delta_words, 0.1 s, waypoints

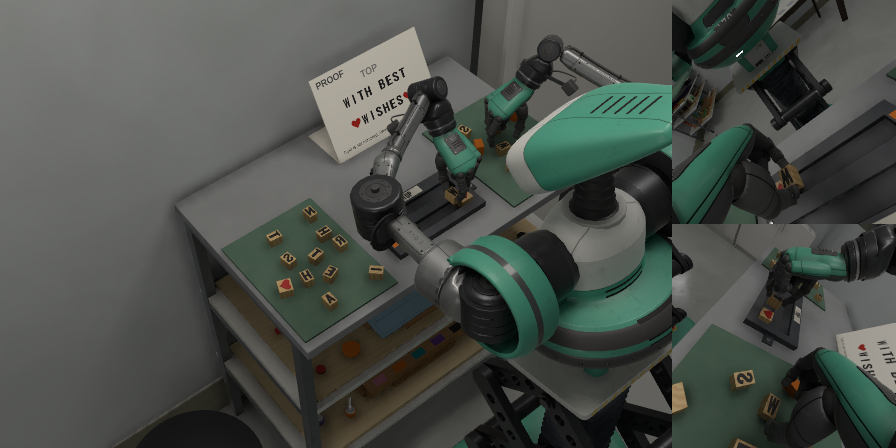R 308 1413 1494, 1 100 0, -89 0 -45, 29, tips 15 16 125, 15 77 126, 7 44 74, -10 40 66, -22 40 59. L 180 1405 1330, 0 100 0, -61 0 79, 12, tips 15 -29 124, 15 -66 125, 7 -45 63, -10 -43 55, -22 -42 51. Base. Camera 2315, -3 75 66, 100 5 0

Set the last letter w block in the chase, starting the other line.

R down 12 away 1 close 8t500505500i500494500m500500500r500500500l500500500 L left 1 down 11 near 2 tipaway 0 close 12t501486496i502513497m500500500r500501500l500500500 B500500500
